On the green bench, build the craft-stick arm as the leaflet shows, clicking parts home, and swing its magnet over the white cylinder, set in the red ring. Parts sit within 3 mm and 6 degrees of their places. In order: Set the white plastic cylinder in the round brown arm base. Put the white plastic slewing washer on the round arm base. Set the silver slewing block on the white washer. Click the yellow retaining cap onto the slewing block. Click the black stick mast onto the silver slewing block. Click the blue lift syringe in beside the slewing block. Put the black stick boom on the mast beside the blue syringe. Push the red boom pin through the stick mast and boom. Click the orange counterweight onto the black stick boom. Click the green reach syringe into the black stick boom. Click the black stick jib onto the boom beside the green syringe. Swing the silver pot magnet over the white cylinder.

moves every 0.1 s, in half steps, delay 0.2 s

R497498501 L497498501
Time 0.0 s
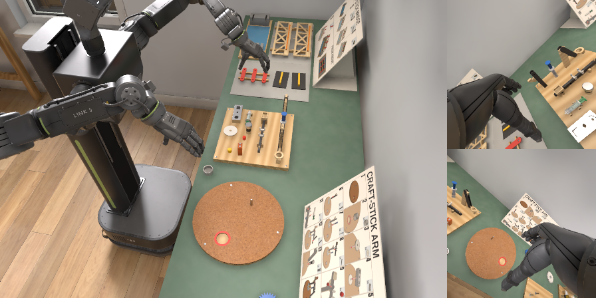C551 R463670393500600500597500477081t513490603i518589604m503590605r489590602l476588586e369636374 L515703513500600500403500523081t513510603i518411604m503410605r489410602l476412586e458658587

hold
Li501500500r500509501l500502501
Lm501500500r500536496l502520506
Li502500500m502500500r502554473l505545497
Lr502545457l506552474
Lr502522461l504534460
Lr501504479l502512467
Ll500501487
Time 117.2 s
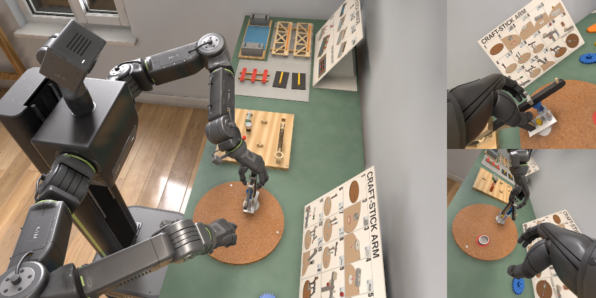C551 R486704341500600500570500571047t513510604i520569606m505569605r491534555l482533550e402658295 L509717395497598482403502525028t513481604i520441606m506441606r492466555l482468549e481661484

L499456502
L499474502
L499486502
hold
hold
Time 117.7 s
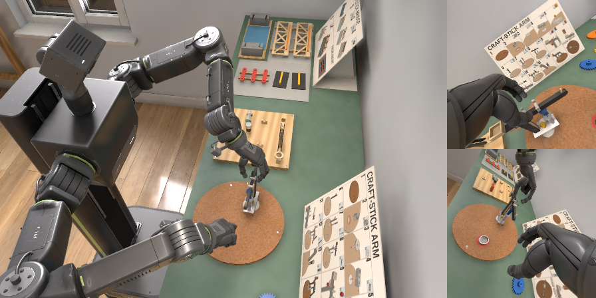C551 R486704341500600500570500571047t513510604i520569606m505569605r491534555l482533550e402658296 L509709395497598482403502525028t513481604i520441606m506441606r492466555l482468550e479656484

hold
hold
Lt500503501i500495501m499503498
Lt500512502i498486502m499515488
Lt500522501i497476500m499520474
Lt500525498i496476497m500519463
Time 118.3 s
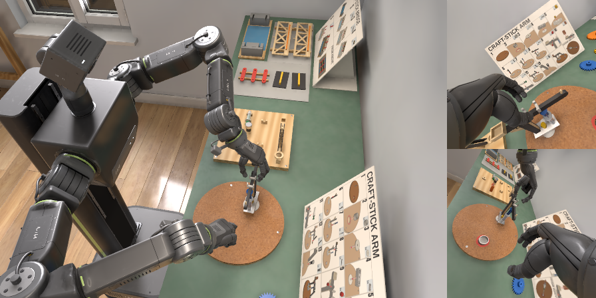C551 R486704341500600500570500571047t513510604i520569606m505569605r491534555l482533550e402658296 L509708395497598482403502525032t512485605i520435607m505445602r492466555l482468550e479656484

Lt500518497i494484496
hold
Lm500501495
Li499499500m500499496
hold
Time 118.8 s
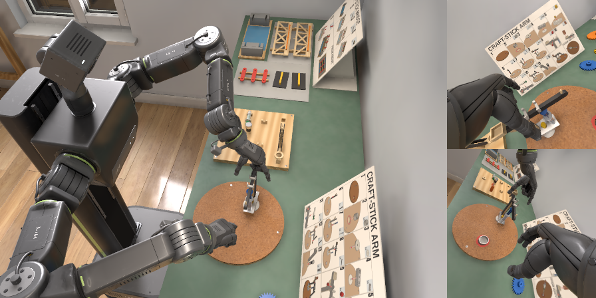C551 R486704341500600500570500571047t513510604i520569606m505569605r491534555l482533550e402658295 L509708395497598482403502525059t512510603i513412604m505464565r492466555l482468550e479656484

hold
hold
L498486515503508499500t500493501i500503501
L496476530507520497500t500487501i500508501
L495476560509532493500t500485501i500511501
L494484585512540491500t500487500i500512500
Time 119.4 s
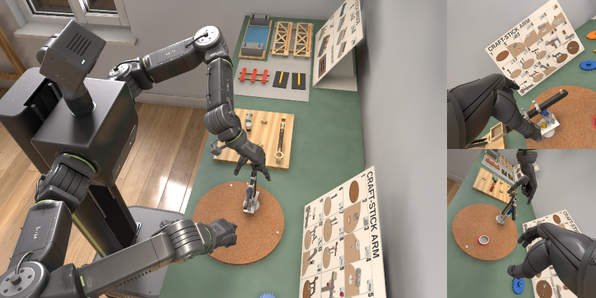C551 R486704341500600500570500571047t513510604i520569606m505569605r491534555l482533550e402658295 L509708395497598483404502526057t513507604i513412604m505463562r492466555l482468550e479656486

L493498610514544488500t500487500i500513500
L493506621514546488500t500486500i500513500e457516619
L490514629514546488500t500487500i500513500e447522624
L491516632514548488500t500496500i500512500e437526621
L490520634514548488500t500499500i500505500e430534617
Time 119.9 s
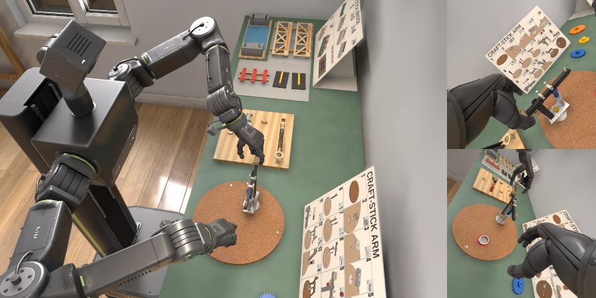C551 R486704341500600500570500571047t513510604i520569606m505569605r491534555l482533550e402658295 L509706413501600491414505551025t512485605i513432605m505463562r492466555l482468550e472658506

L490520634514548488500t500498500i500504500
L490520634515548486500i500502500
L490520634517548487500t500496499i500505499l500499500
L491522632517548487500t500499500i500501500
L491526632516546489500t500495499i500504499
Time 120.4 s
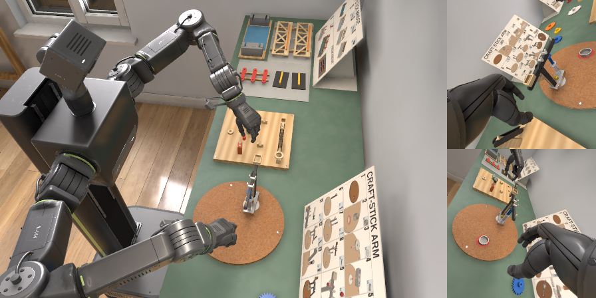C551 R486704341500600500570500571047t513510604i520569606m505569605r491534555l482533550e402658296 L507710438508600499435506576016t513480605i513441605m505463562r492466555l482468550e458665528

L492546626514544488500t501490498i501509498m500500498r500500498l500500498
L491568616513540489500t500499500i500501500m501500500r500501500l500501500
L492594591510532492500t500503501i499497501m500500501r500500501
L494608564508522495500l500500501
L495612536
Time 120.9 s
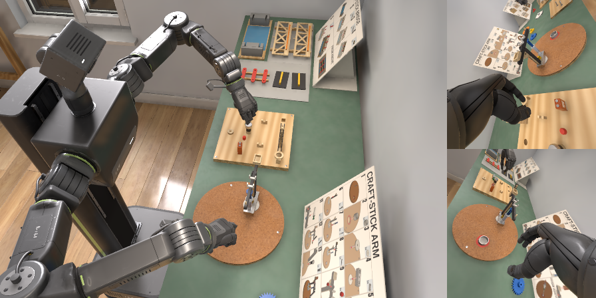C551 R486704341500600500570500571047t513510604i520569606m505569605r491534555l482533550e402658296 L506718463517598505460502592006t513474603i513447604m505463561r492466554l482467549e442674540

L496606519504506498500e502516497
L496592507t500501500e510512494
L496574502501502498500e514508492
L497550501e511506493
hold
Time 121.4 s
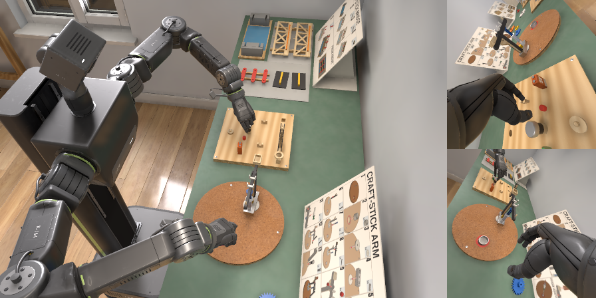C551 R486704341500600500570500571047t513510604i520569606m505569605r491534555l482533550e402658296 L506739469520598507468500595013t513479605i513443605m505463563r492466556l482467550e441678540

hold
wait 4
L498498499
L498498496
hold
hold
